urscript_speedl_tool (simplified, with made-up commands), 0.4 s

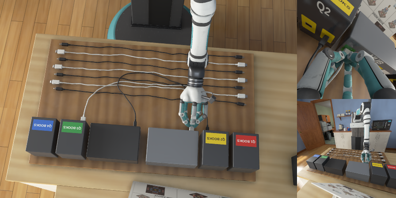R 170 1348 344, -7 50 -87, -94 27 22, 8, tips 0 -12 145, 2 -2 140, 7 8 144, -3 12 145, -17 -3 147. Base. Camera 1412, 0 95 31, 100 0 0

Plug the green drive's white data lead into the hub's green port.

speedl(in_tool([-0.001, 0.002, -0.006, 0.00, 0.00, 0.00]), a=5)
rq_move(200)
set_thumb([0.000, -0.077, 0.026])
set_index([0.088, -0.028, 0.035])
set_middle([0.054, 0.076, 0.038])
set_ring([-0.055, 0.080, 0.038])
set_little([-0.093, -0.031, 0.040])
set_base([0.000, 0.000, 0.000])
